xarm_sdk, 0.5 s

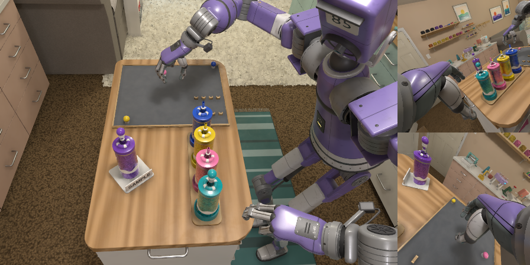R 488 -277 163, 0 0 -100, 100 -4 0, 43, tips 15 18 124, 24 76 125, 6 76 125, -10 40 66. L 381 321 224, 21 -36 -91, -80 47 -38, 85, tips 15 4 124, 24 -97 125, 7 -97 125, -10 -40 66. Base. Camera 622 542 849, -18 -62 -76, -97 23 5
right.set_servo_cartesian([488.1, -276.6, 163.2, -180.0, -0.1, 87.6])
right.set_gripper_position(381)
right.move_thumb(14.9, 17.9, 124.4)
right.move_index(23.8, 75.8, 125.3)
right.move_middle(5.8, 76.0, 125.1)
right.move_ring(-10.0, 40.5, 65.9)
left.set_servo_cartesian([381.2, 321.3, 224.0, -157.5, -11.0, -124.8])
left.set_gripper_position(757)
left.move_thumb(15.1, 3.6, 124.3)
left.move_index(23.6, -96.8, 125.4)
left.move_middle(6.8, -96.8, 125.3)
left.move_ring(-10.2, -40.3, 65.8)
base.move(0.0, 0.0, 0.0)

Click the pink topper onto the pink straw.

right.set_servo_cartesian([488.5, -397.1, 114.9, -180.0, 0.0, 78.3])
right.move_thumb(15.0, 17.9, 124.4)
right.move_index(23.7, 75.5, 125.3)
right.move_middle(5.8, 76.1, 125.1)
right.move_ring(-10.0, 40.7, 65.8)
left.set_servo_cartesian([381.3, 321.6, 223.8, -157.5, -11.0, -124.8])
left.move_index(23.6, -97.0, 125.3)
left.move_ring(-10.2, -40.3, 65.9)
base.move(0.0, -0.2, 0.0)
